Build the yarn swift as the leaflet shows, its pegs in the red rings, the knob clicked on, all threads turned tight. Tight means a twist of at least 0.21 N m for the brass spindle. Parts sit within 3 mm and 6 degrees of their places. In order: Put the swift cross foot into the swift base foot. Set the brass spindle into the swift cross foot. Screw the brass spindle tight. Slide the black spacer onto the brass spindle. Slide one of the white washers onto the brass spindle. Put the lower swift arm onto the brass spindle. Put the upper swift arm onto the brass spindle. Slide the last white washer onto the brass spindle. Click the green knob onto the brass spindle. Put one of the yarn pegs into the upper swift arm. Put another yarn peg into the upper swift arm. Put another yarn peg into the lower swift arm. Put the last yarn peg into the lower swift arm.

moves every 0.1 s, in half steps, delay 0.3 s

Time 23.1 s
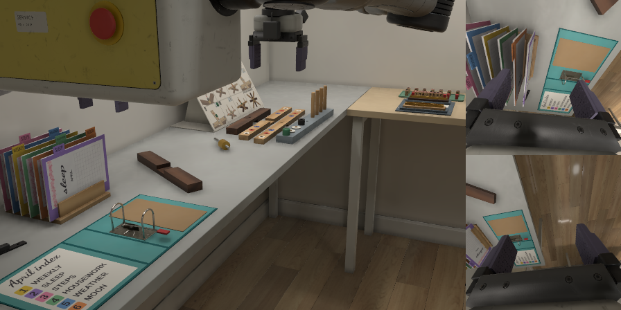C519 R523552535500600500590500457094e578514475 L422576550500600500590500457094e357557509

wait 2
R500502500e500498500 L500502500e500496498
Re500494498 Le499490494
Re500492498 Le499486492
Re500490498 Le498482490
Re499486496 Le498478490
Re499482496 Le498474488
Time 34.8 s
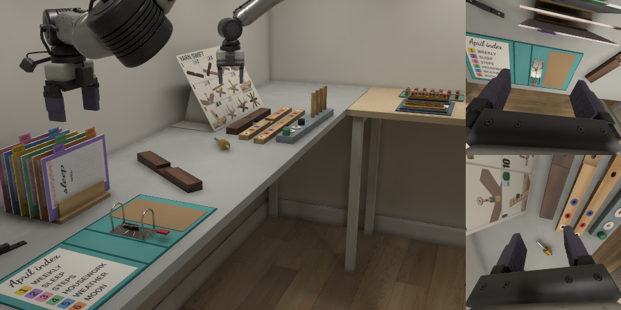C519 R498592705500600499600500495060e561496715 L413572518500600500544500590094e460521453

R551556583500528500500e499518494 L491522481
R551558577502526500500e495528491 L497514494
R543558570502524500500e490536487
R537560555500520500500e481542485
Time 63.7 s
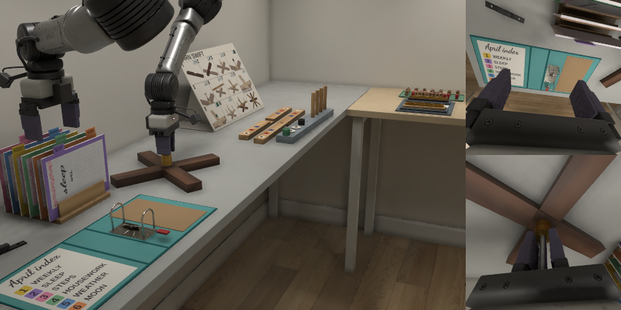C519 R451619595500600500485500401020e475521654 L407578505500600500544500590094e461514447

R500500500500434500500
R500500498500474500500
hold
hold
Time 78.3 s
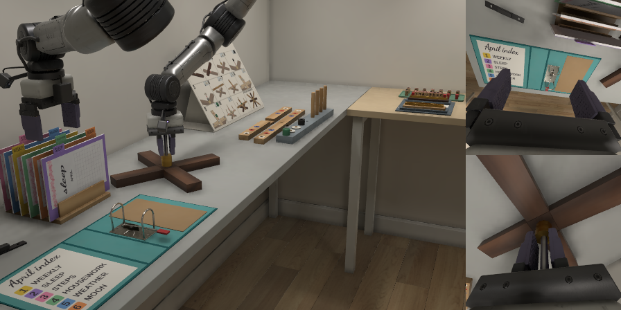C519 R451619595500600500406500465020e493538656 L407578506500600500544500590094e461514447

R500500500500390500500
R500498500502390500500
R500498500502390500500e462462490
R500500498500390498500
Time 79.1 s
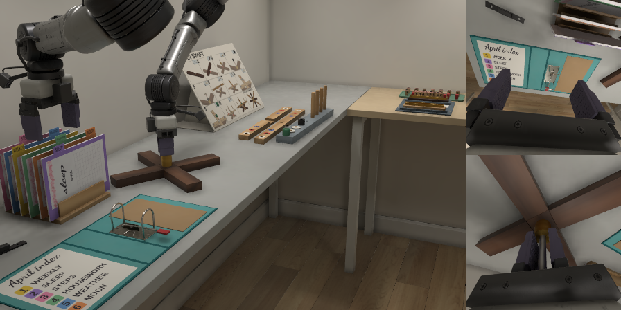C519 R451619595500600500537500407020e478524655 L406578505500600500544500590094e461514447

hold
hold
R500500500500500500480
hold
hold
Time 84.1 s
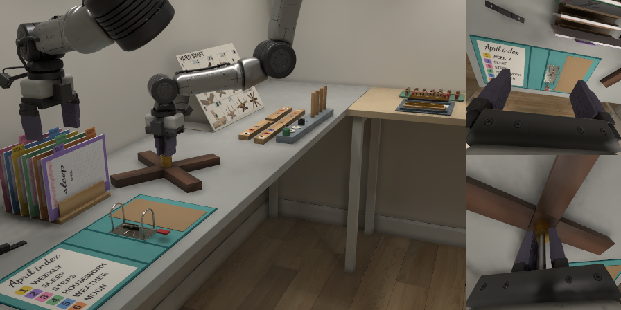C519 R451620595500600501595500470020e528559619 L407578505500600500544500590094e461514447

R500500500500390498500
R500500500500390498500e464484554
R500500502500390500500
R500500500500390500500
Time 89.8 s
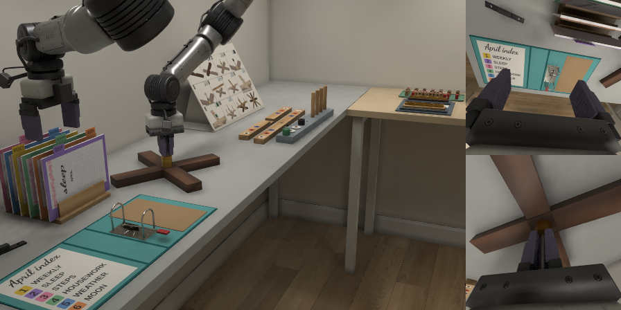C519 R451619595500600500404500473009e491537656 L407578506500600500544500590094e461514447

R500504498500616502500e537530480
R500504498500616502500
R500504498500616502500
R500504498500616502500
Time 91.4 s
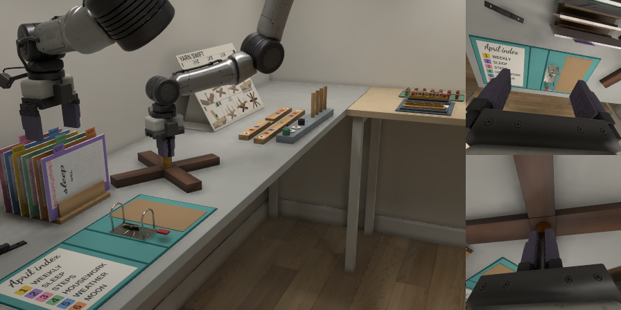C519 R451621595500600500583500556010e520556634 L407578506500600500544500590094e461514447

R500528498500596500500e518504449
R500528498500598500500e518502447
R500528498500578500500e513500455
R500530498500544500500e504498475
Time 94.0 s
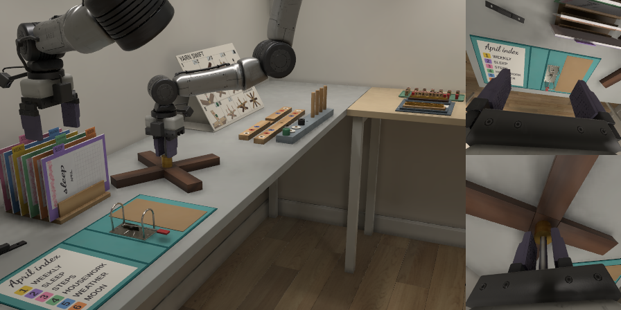C519 R451621595500600500591500458026e527559619 L407578505500600500544500590094e461514447

R501432504e505502507
R507438507500500500514e508502511
R526454524e527506520
R550470545500502500500e549508531
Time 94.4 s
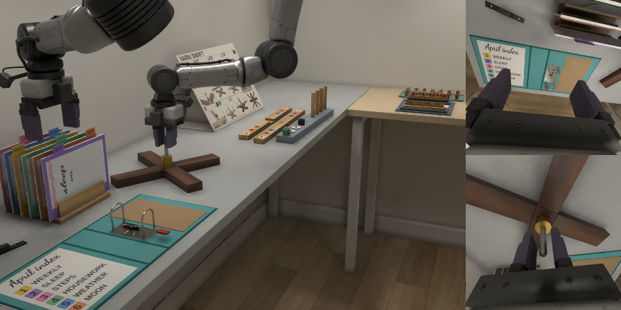C519 R451612595500600500591500458026e529559619 L407578505500600500544500590094e461514447

R569488564e572510543
R578500575e583506552
R583508580502502500500e590500557
R586510582e590494559
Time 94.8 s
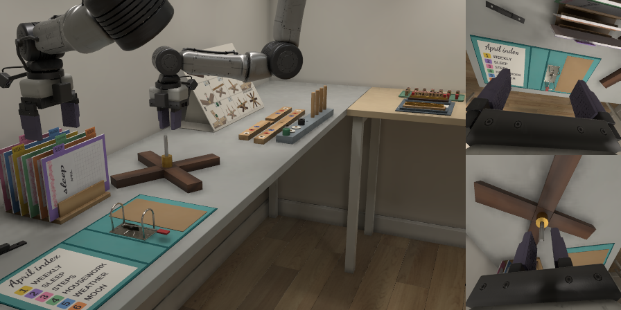C519 R456601600499600500591500458026e535560624 L406578505500600500544500590094e461514447

R586510582e590488557
R585508580e590482557
R583508580500502498500e588474555
R583510580e588468555
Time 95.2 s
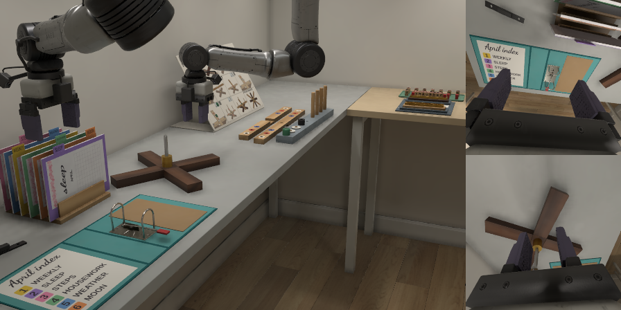C519 R473602616499600501590501457040e553560635 L407578505500600500544500590094e461514447

R583510580500502500500e588462555
R585508580e587456553
R585508580500502500500e583450552
R585510580e579444550
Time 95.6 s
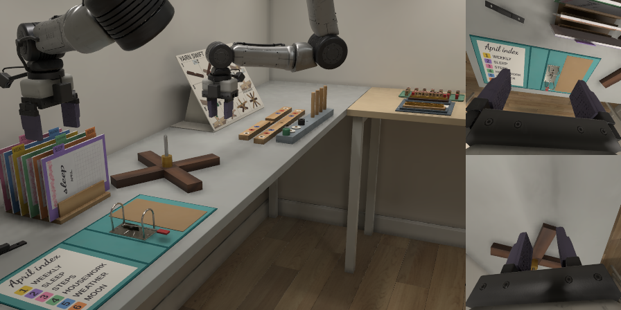C519 R491603633500600500590500456040e571555647 L407578505500600500544500590094e461513447

R583510580e572438549
R583508580e568434548
R583508580500502500500e564432547
R585508580e557428544
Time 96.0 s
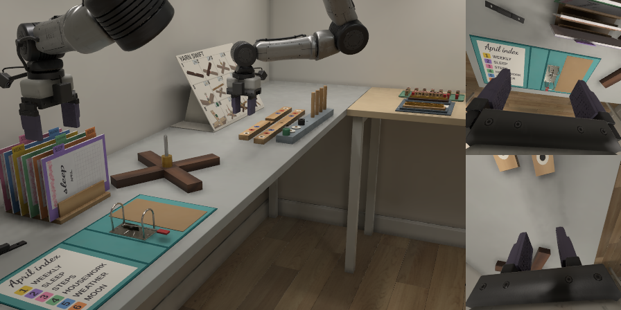C519 R509605649499600500589501455040e589545658 L407578505500600500544500590094e461514447

R585508580500502500500e551426541
R583508580e544428538
R583510580502502500500e538430537
R583510580
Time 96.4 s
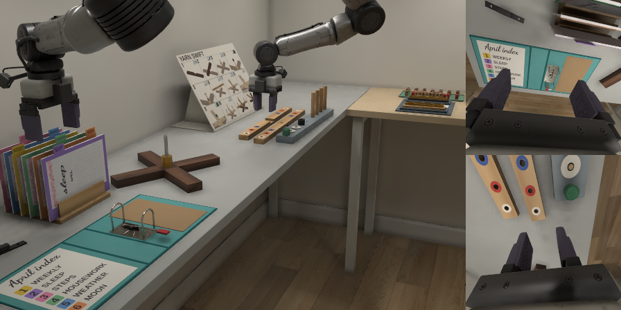C519 R526607666499600500589500454040e603530668 L407578505500600500544500590094e461514447

R581512576500502500500
R576518571
R562528559
R547536543
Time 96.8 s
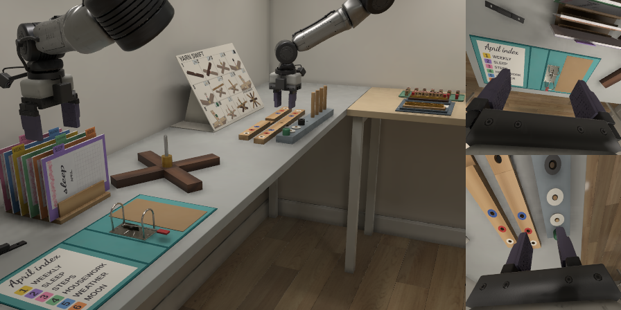C519 R544608683499600500588501453040e611515675 L407578505500600500544500590094e461514447

R524534523
R507528507
R500516500
R500506498
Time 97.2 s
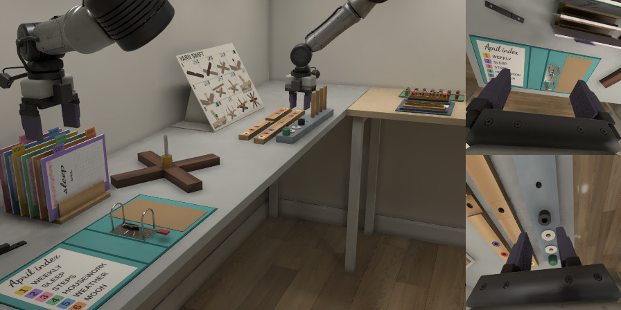C519 R557614696499600500588501453040e612509679 L407578506500600500544500590094e461514447

hold
hold
R500508500
R500520500500500498500
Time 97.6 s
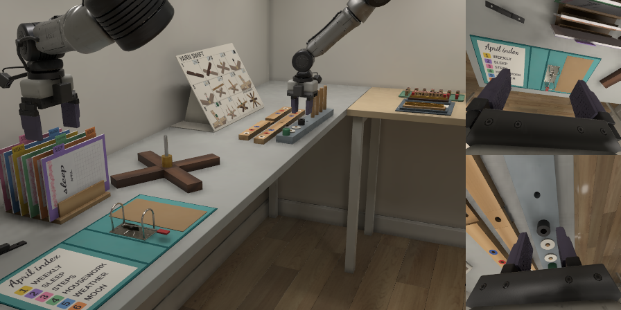C519 R558618697499600500588501453040e611512678 L407578505500600500544500590094e461514447

R498534498
R498544498
R500540498
R500526500
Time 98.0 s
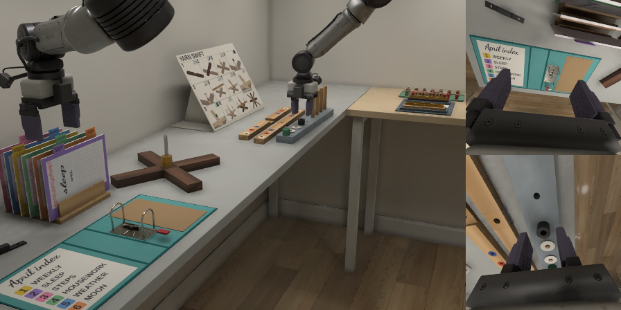C519 R558620697500600500588500453040e611514677 L407578506500600500544500590094e461514447

R500512500
hold
hold
R500500500500500500460
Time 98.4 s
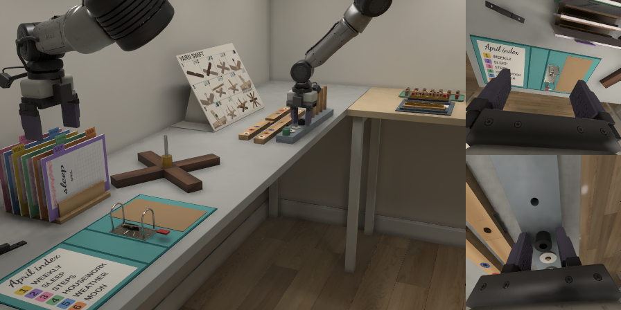C519 R558627696500600500588500453040e608520675 L407578505500600500544500590094e461514447

hold
hold
hold
hold
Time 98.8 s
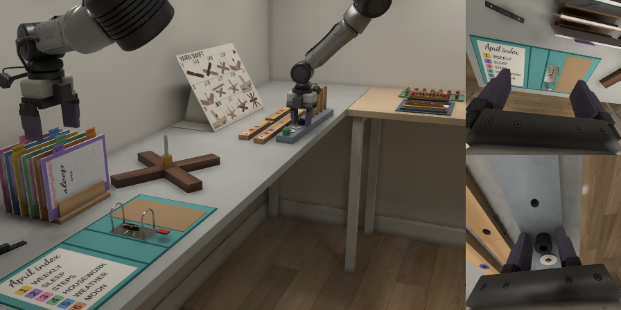C519 R558628696500600500588500453040e608520675 L407578505500600500544500590094e461514447

hold
R500498500
R500488500
R500478500e508480511
R495464495e512472514
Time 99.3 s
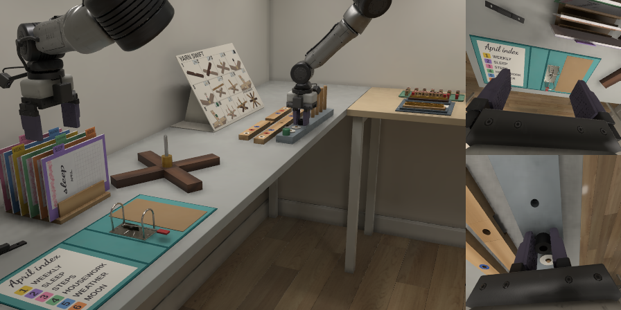C519 R558628696500600500588500453023e607520675 L407578505500600500544500590094e461514447

R484454486e512472512
R464454467
R443462448
R426472431
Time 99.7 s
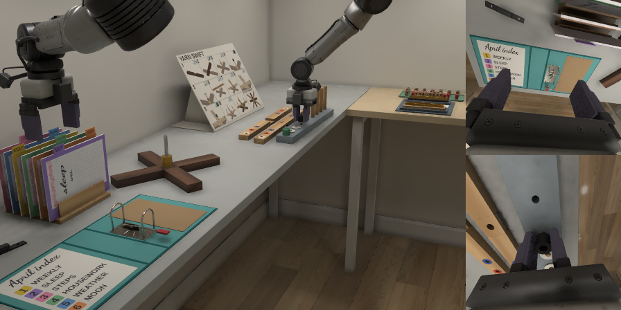C519 R558623696500600500588500453023e609517676 L407578506500600500544500590094e461514447

R420478426
R419482424
R417484422e467556471
R417484420e461560470
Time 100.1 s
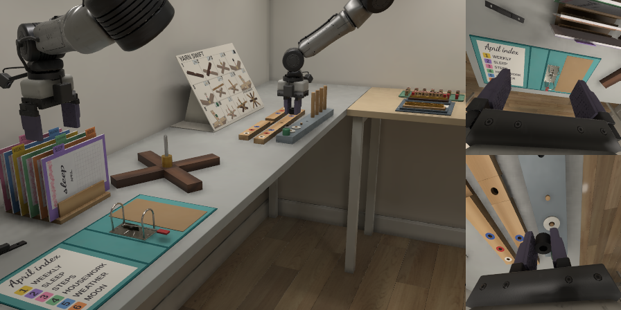C519 R547615686500600500588500453023e610518674 L407578505500600500544500590094e461514447

R415484422500498500500e454562467
R417486422e449564461
R417484422e443562460
R417484424
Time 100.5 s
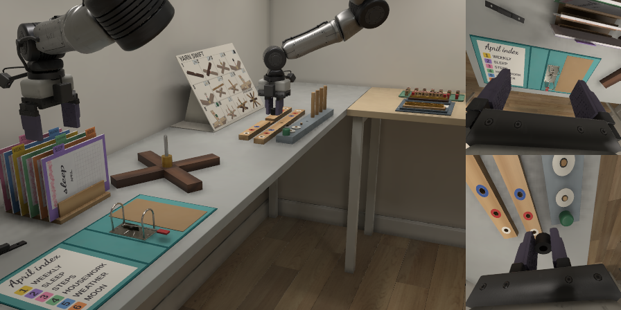C519 R530611670500600500588500453023e603529668 L407578505500600500544500590094e461514447

R417484424
R417484422
R419484422500498500500
R417484422e420544456
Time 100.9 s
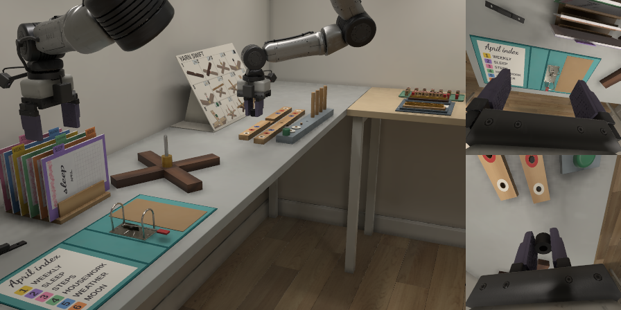C519 R513608654500600500589500453023e592543659 L407578505500600500544500590094e461514447

R417484424e416538456
R417484424e415532450
R419486422e415528447
R417484422e413522447
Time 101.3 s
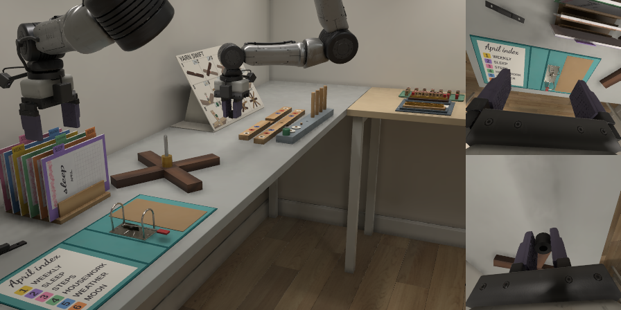C519 R495605637501600500589500454023e576554649 L407578505500600500544500590094e461514447

R417484424
R417484424498498500500
R419486424
R420488426e415498450
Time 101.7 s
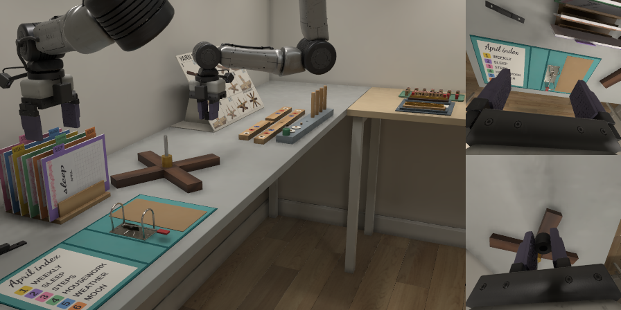C519 R478601621501600500589500454023e557560638 L407578505500600500544500590094e461514447

R424494429e418492456
R438508441
R457522456500498502500
R476528477
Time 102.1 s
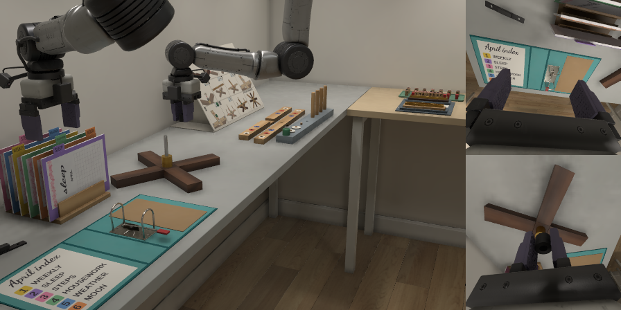C519 R461599605501600500589499455023e539560626 L407578505500600500544500590094e461514447

R491524493
R500514500
hold
hold
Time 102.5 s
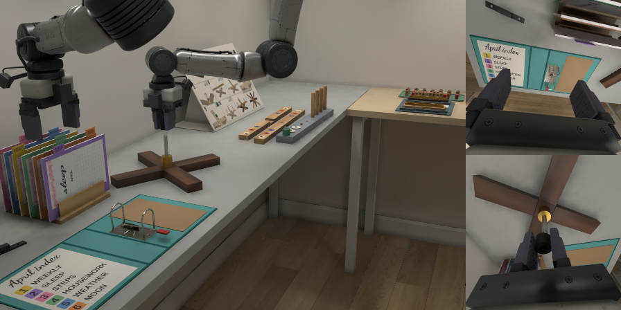C519 R451602596500600500590500456023e529559620 L406578505500600500544500590094e461514447

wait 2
R502506500
R502512498
R502518498
R502522498
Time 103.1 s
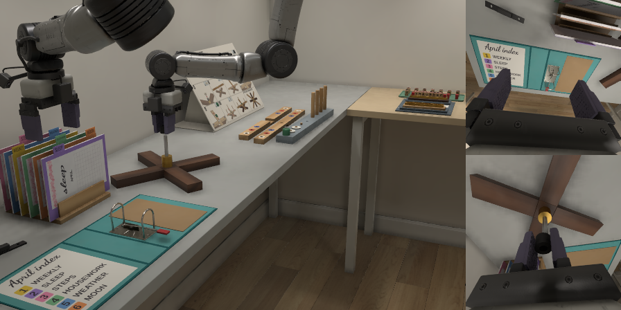C519 R451604596500600500590500456023e529559620 L407578505500600500544500590094e461514447

R500534500
R500548500
R500552500
R500550500e492500503
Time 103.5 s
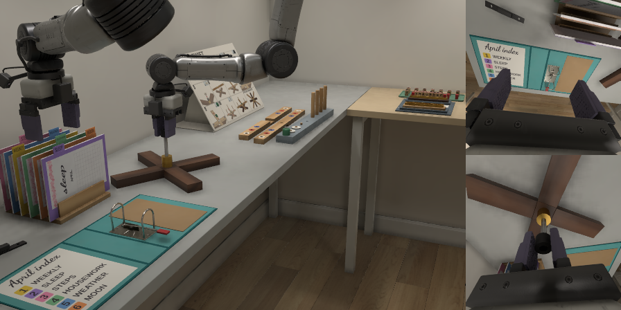C519 R451607595500600500590500456023e529559619 L407578505500600500544500590094e461514447

R500538500
R500524502
R500512500
R500504500
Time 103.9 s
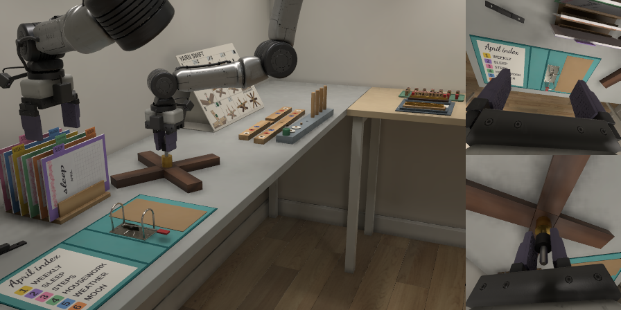C519 R451617595500600500590500456023e528559619 L407578505500600500544500590094e461514447

hold
hold
R500502500500500500515
hold
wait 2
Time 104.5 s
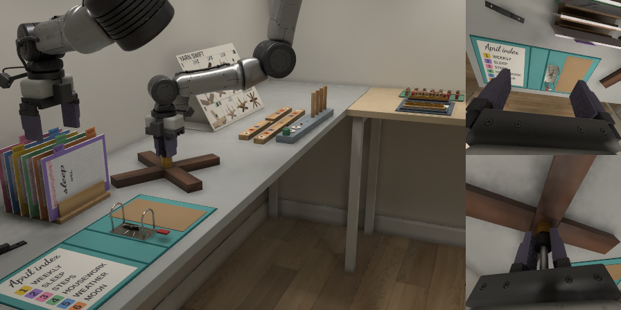C519 R451621595500600500590500456023e528559619 L407578505500600500544500590094e461514447

hold
hold
R500494500
R500484500
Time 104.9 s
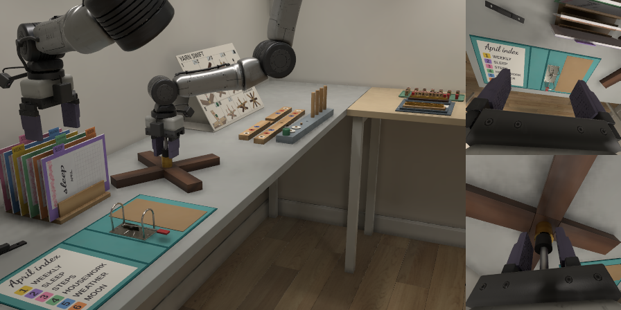C519 R451621595500600500590500456038e527559619 L407578505500600500544500590094e461514447

R500466500
R500442500
R500430502
R503432504e503502508
R517446516500502498509
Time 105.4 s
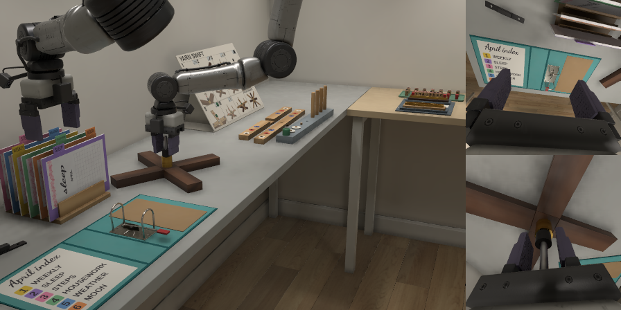C519 R451617595500600500590500456038e528559619 L407578505500600500544500590094e461514447

R538462535
R563480553
R577494567e578508548
R585502576e588504557
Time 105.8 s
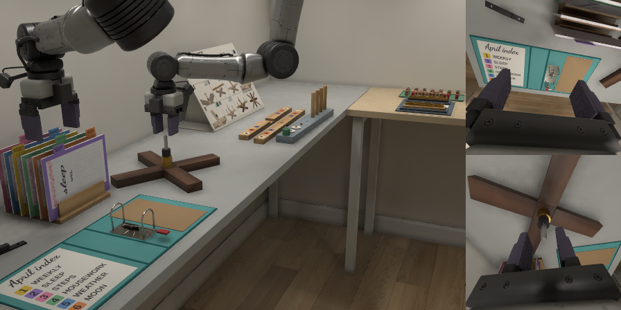C519 R452604596500600500589500455038e530559621 L406578505500600500544500590094e461514447

R587506577e592498558
R589510577e594490556
R587510577502502500500e594484556
R587510578e592478555
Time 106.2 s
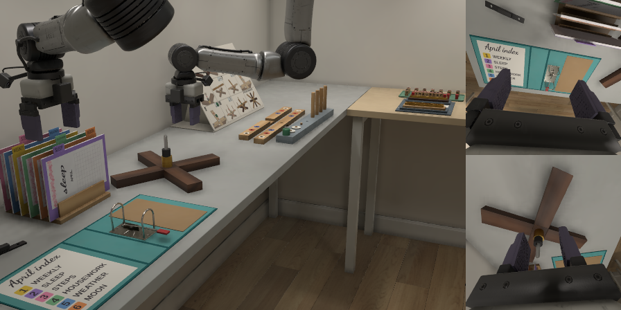C519 R467601609500600500589500455047e546561630 L406578505500600500544500590094e461514447

R587508576e590472555
R587508578e590464555
R587508578e587458553
R587510578500502500500e585450553
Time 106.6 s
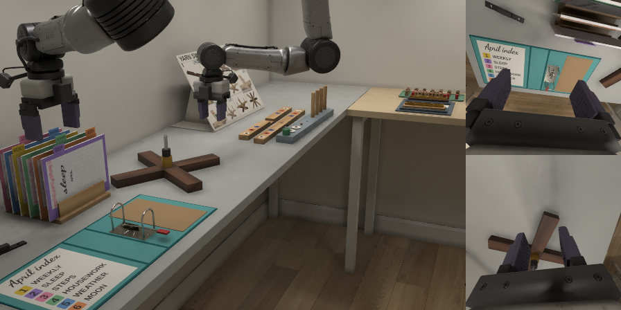C519 R485603625500600500589500454047e565558642 L407578505500600500544500590094e461514447

R587510578
R587508578
R587508576
R587508576
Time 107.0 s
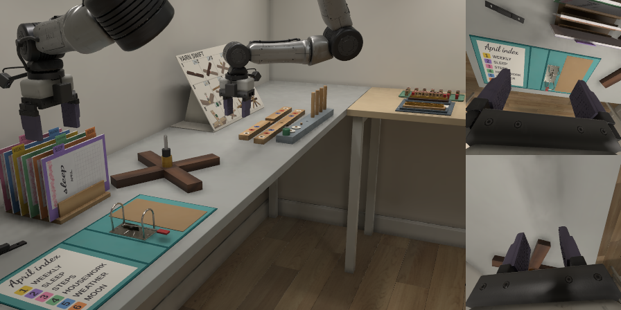C519 R504604642500600500589500454047e584549653 L407578505500600500544500590094e461514447

R587508578e560426549
R587508578500502500500e554422550
R587508578
R585510576
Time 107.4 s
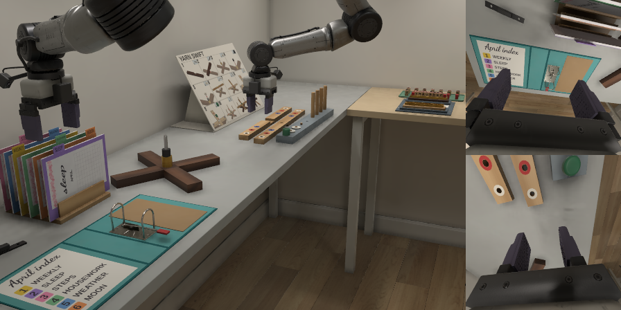C519 R522606658500600500589500453047e600536663 L407578505500600500544500590094e461514447

R582516572
R571524564
R556534550
R535536531
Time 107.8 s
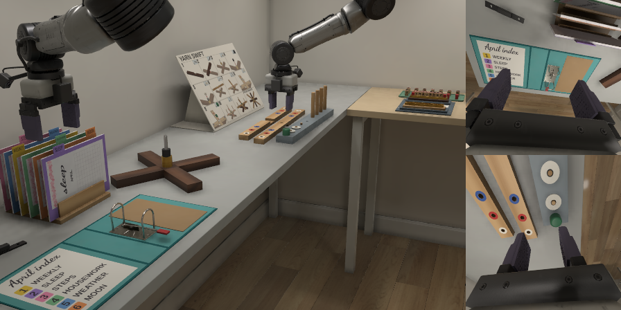C519 R540608674500600500588500453047e610520672 L407578505500600500544500590094e461514447

R516532514
R504522501
hold
hold
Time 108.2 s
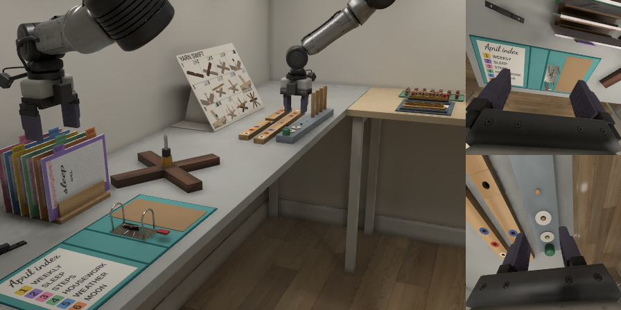C519 R552614685500600500588500453047e613514675 L407578506500600500544500590094e461514447

hold
hold
R498510500e492506503
R498522502500502498500
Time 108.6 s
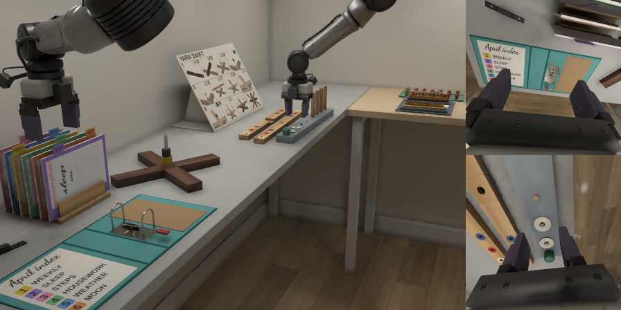C519 R552617685500600500588500453047e612516674 L407578505500600500544500590094e461514447

R498538502
R500550500
R500544500
R500530500
